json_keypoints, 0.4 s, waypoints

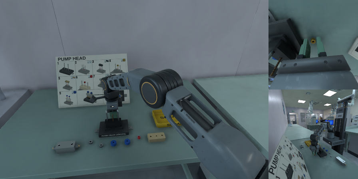R 568 341 28, 1 1 -100, 100 6 1, 22. Base. Camera -86 253 544, 87 -3 -49, -5 -100 -2
{"arm": {"points": [566.7, 340.7, 147.5, 546.4, 340.1, 27.4, 588.6, 342.5, 27.7]}, "base": [0.0, 0.0, 0.000]}

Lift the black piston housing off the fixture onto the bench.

{"arm": {"points": [548.3, 289.5, 228.4, 513.5, 334.0, 117.6, 578.6, 337.6, 117.8]}, "base": [-0.1, 0.0, -0.001]}
